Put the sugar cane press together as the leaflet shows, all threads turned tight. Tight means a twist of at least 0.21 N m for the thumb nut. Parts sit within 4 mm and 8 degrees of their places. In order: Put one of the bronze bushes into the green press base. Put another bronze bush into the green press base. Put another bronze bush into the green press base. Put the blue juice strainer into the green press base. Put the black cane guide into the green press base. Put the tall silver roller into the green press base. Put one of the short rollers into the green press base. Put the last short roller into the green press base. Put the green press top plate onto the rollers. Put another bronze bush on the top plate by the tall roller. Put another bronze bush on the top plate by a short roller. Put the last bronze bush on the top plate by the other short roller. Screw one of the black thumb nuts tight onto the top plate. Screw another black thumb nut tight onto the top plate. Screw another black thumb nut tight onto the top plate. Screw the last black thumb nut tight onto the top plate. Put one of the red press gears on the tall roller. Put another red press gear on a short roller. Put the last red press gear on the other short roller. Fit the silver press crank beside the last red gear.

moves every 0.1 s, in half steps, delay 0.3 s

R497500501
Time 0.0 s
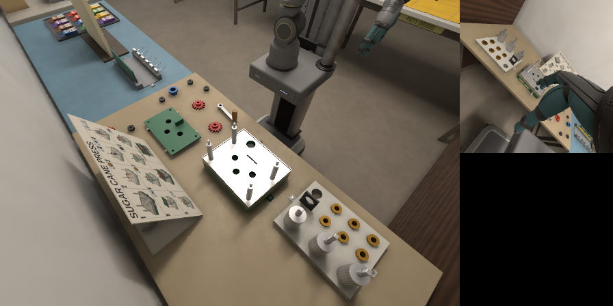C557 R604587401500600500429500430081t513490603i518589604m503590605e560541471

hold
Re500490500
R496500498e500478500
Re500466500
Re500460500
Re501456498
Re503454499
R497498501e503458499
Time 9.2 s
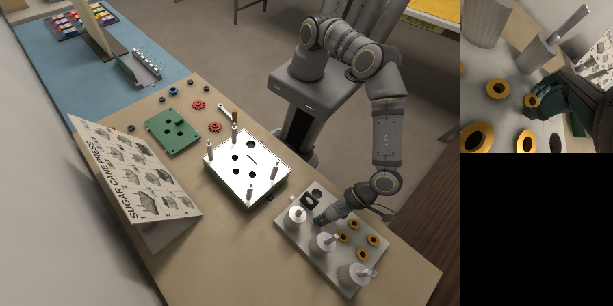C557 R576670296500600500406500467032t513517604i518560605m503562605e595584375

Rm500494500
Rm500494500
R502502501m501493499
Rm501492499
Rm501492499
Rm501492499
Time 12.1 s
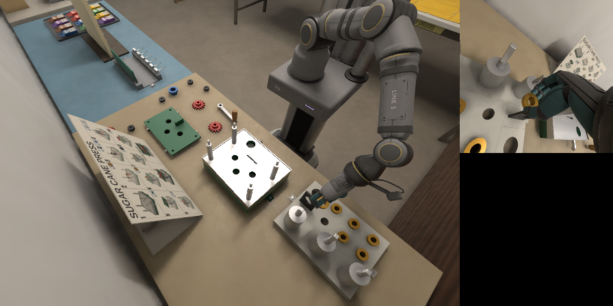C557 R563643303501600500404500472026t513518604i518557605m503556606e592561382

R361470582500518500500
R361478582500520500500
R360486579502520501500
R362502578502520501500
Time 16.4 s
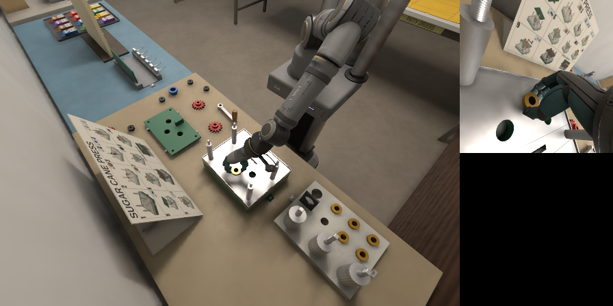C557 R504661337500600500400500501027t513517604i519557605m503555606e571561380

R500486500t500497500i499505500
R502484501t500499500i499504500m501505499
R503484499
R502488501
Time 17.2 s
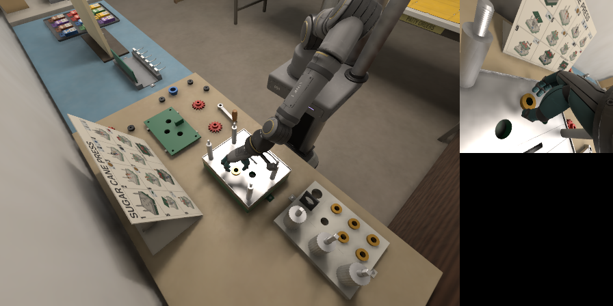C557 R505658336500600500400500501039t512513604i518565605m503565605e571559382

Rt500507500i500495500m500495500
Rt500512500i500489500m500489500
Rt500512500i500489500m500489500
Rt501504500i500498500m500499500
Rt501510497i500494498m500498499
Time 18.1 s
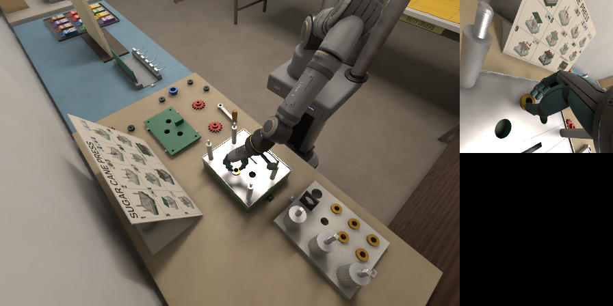C557 R505657336500600500400500501015t513527603i518553604m504556605e571558382

Rt500505499i500497499m500498499
Rt499493502i500504501m500501500
Rt500503499i500498499m500498499
R500500500t500495502i500503501m500501501
R500504500
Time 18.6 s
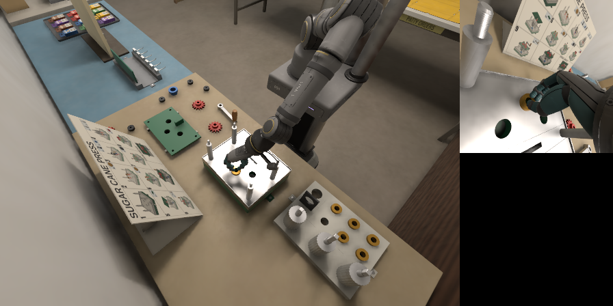C557 R505657336500600500400500501006t513532603i518549604m504552604e571558382

R500506500
R497508501
R497508501
R499510502
R499514502
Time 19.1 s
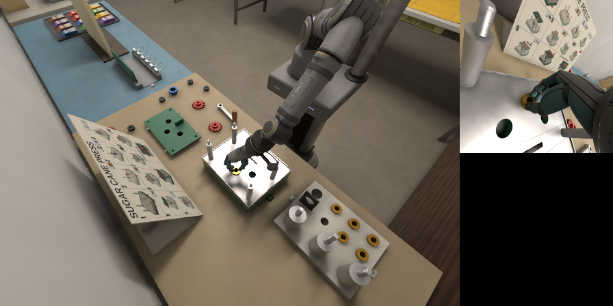C557 R505658336500600500400500501013t513527605i517552605m504552605e571559382

R499516502i500501501
R499516502
R499514502t499500500m500501501
hold
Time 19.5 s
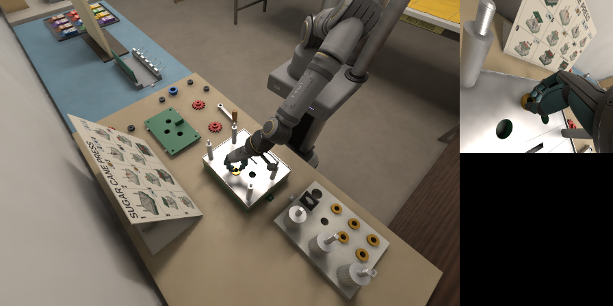C557 R505658336500600500400500501013t513526605i517552605m504552605e571559381

hold
R499518502i501501500
R499520502i501502500
Rt499500499
Rm500502502
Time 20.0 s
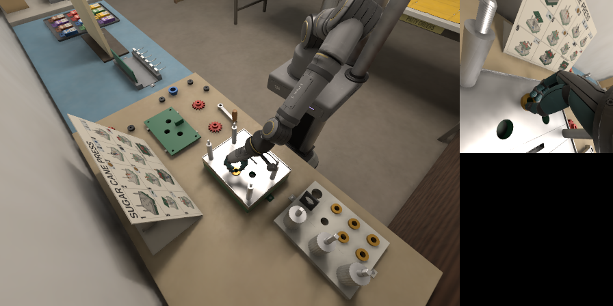C557 R505658336500600500400500501013t513526605i517552605m504552605e571559381

Rt500501499i500503501
Rm500502501
Rt501510498i500497500m500499500
Rt502518495i499492498m500496499
R501516503t501514496i499495499m500499500
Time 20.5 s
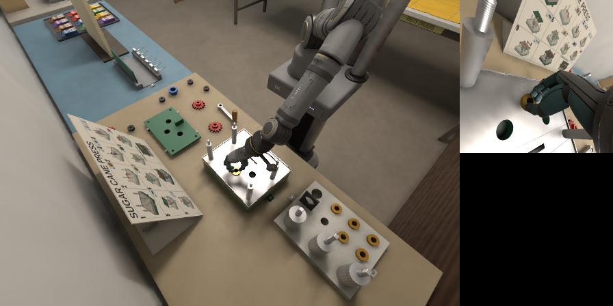C557 R504659336499600500400499501013t513525604i518551604m504551604e571560381

R499512502t501500499i500507501m500510501
R497506503t501482501i501524502m500522502
R497502503t501476501i501528502
R497500503t500475500i500529501m500522501
R497494501t500488500i500515500
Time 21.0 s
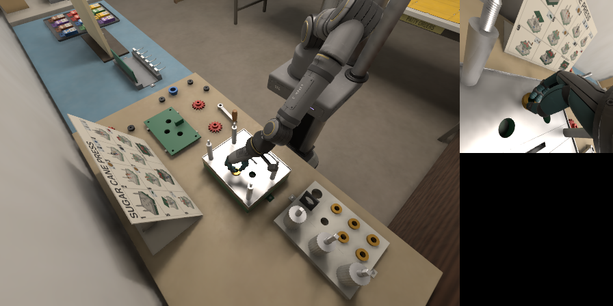C557 R505659336500600500400500501010t512527603i517548603m504552603e571560381

R497480501i500503500m500505500
R499466502
R499440502t500501500
R500404500i500499500m500499500
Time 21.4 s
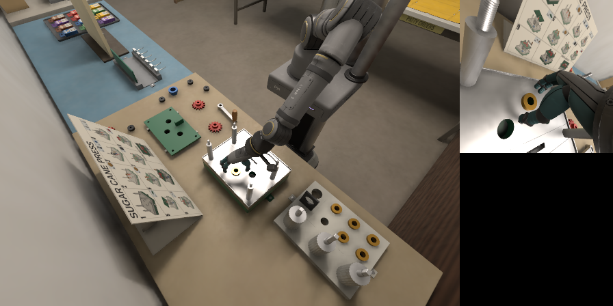C557 R505659336500600500400500501062t513503605i518578605m504576605e571560381

R510378497500498500500i500499500
R525368491500494500500
R555386481500486500500
R589416467500478500500
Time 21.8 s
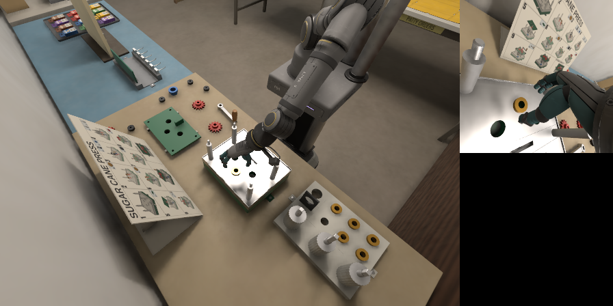C557 R505648336500600500400500501060t513503605i518576605m504575605e571554385

R619454458500472500500
R640486449500466500500
R650512445500464500500
R653528443500464500500
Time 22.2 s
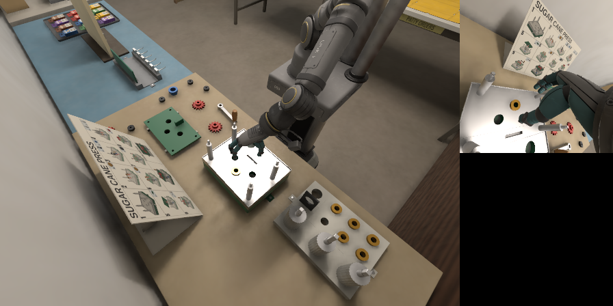C557 R515630333500600500400500492059t513504605i518575605m504575605e575544395

R653538443501464498500
R650544445501464498500
R650552445501464498500
R647556446500464500500
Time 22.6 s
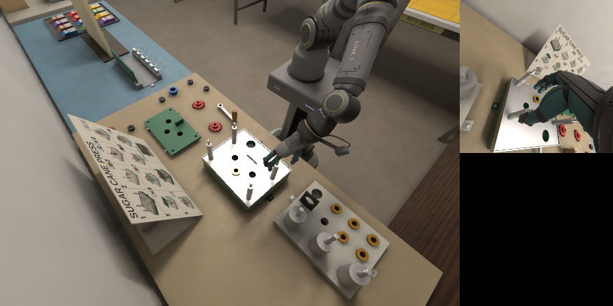C557 R540631324499600500404499472059t513504605i518575605m504575605e583542397

R646562445498464499500
R640570447498464499500
R624580456499468497500
R599592465499476497500
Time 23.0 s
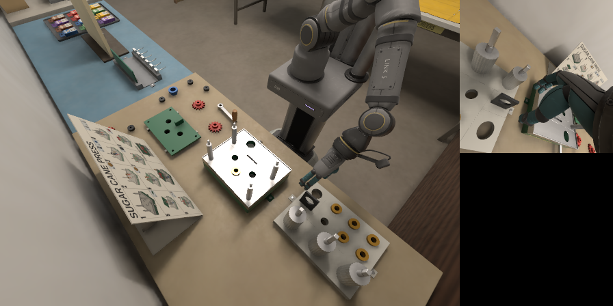C557 R565640314499600501412500453059t513504605i518575605m504575605e591547394

R566588477499484497500
R533574488
R512548496500496500500
R500526500
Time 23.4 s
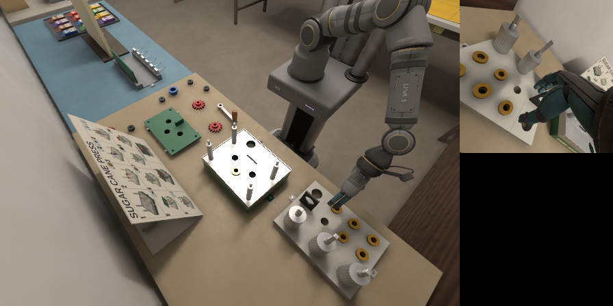C557 R585654307500600500421500439059t513504605i518575605m504575605e599557388

hold
hold
hold
hold
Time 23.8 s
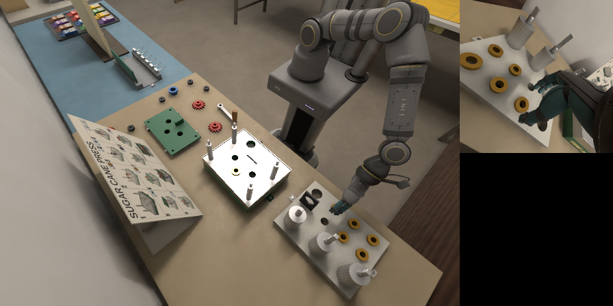C557 R588662306500600501423500437059t513504605i518575605m504575605e602564385

R500508500t500504500i500496500m500495500
R500520500
R500532500i500496500m500495500
R497536501t500503500i500495500m500495500
R497534501t500503500m500495500
R497528501t500503500i500495500m500495500
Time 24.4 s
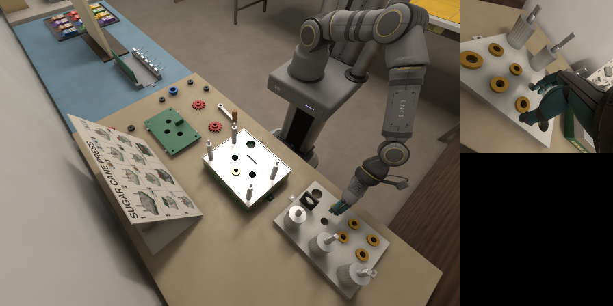C557 R588663306500600500423500437053t513506605i518572605m504572605e603565384

R500518500t500504500i500495500m500495500
R500510500t500504500i500495500m500495500
Rt500504500i500495500m500495500
Rt500504500i500495500m500495500
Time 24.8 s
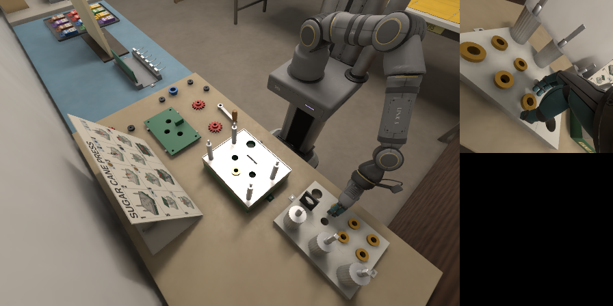C557 R588669306500600501423500437045t513509605i518567605m504566605e604569383

Rt500505500i500494500m500495500
R497500501t500505500i500494500m500495500
Rt500505500i500494500m500494500
Rt500503500i500494500m500500499
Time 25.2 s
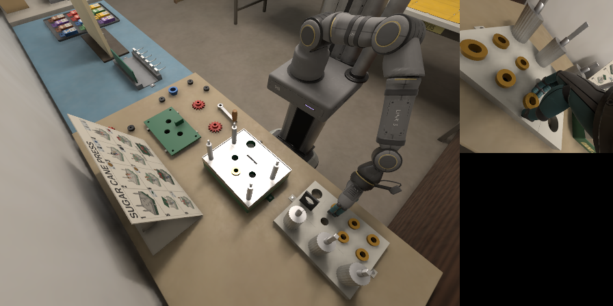C557 R588670306500600500423500437035t513513605i518562606m504560605e604570382

R499500502t500506499i500496499m500498499
Rt500512497i500493497m500496498
R499500502t501517496i499490497m500494498
Rt501511498i499493498m500496499
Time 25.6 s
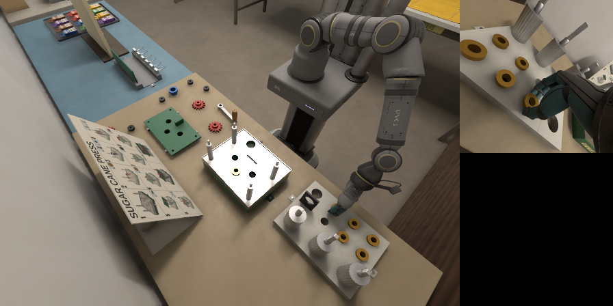C557 R588670306500600500423500437028t513516605i518557606m504557606e604570382

hold
Rt501509498
hold
R497494501
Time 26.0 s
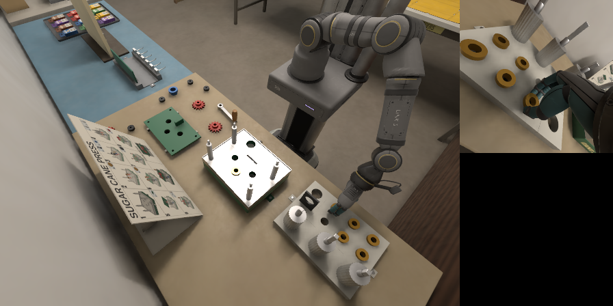C557 R588670306500600500423500437026t513518604i518557605m503557605e604570382

R499490502
R499482502
R499472502
R497458501e485468509
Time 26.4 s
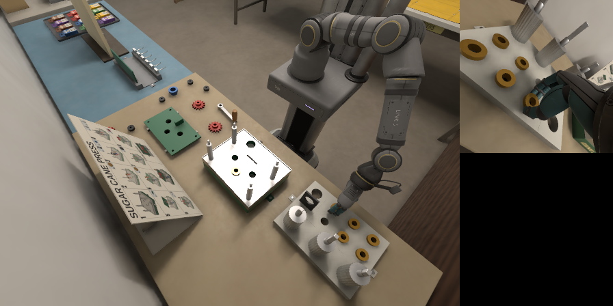C557 R588670306500600500423500437026t513518604i517557605m503557605e604570382

R487436505498498499500
R465412512498496499500
R438398524500492500500t500512497i500493498m500495498
R410396537500488500500t500513497i500492498
